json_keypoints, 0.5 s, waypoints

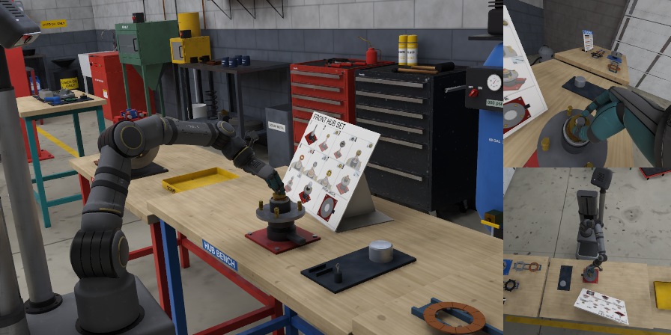R 577 128 144, 50 3 -87, 7 -100 0, 13, tips 13 20 105, 13 54 105, 6 37 56. Base. Camera -144 -1150 639, 43 86 -28, 88 -47 -7
{"arm": {"points": [517.0, 123.9, 247.6, 575.8, 144.1, 143.6, 578.1, 111.6, 143.7], "thumb": [13.3, 20.1, 104.6], "index": [13.1, 54.1, 105.4], "middle": [5.8, 36.5, 55.9]}, "base": [0.0, 0.0, 0.000]}

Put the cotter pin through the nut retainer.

{"arm": {"points": [516.0, 124.7, 248.8, 574.4, 148.7, 144.9, 577.3, 108.8, 145.0], "thumb": [12.7, 16.6, 104.6], "index": [12.9, 61.7, 105.6], "middle": [5.1, 36.2, 62.5]}}
